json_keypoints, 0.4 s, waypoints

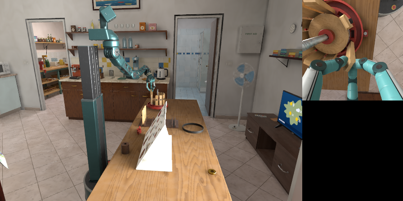R 363 436 176, 4 -3 -100, -84 55 -5, 5, tips 0 -19 152, 6 3 149, -6 4 148. Base. Camera 530 -1554 635, -8 96 -28, 100 8 0
{"arm": {"points": [358.1, 439.8, 295.7, 373.7, 429.3, 176.5, 352.8, 442.9, 175.2], "thumb": [0.0, -18.5, 152.5], "index": [5.6, 3.2, 149.2], "middle": [-6.4, 3.7, 147.8]}, "base": [0.0, 0.0, 0.000]}

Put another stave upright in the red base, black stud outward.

{"arm": {"points": [365.5, 435.2, 293.2, 384.1, 423.8, 173.6, 351.5, 445.3, 172.8], "thumb": [0.0, 21.4, 121.7], "index": [-12.4, -21.8, 127.7], "middle": [3.2, -16.4, 136.7]}}
